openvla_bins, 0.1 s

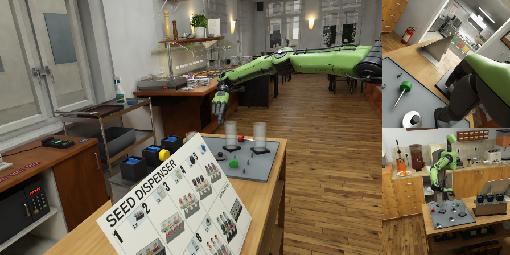R 130 -27 1180, -9 100 2, -30 0 -95, 32, tips 14 14 124, 15 79 126, 6 43 75, -10 40 66. Base. Camera 519, -8 -95 -30

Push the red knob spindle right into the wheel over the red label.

137 122 138 138 130 116 87 128 128 128 128 128 128 128 128 128 128 128 128 128 128 128
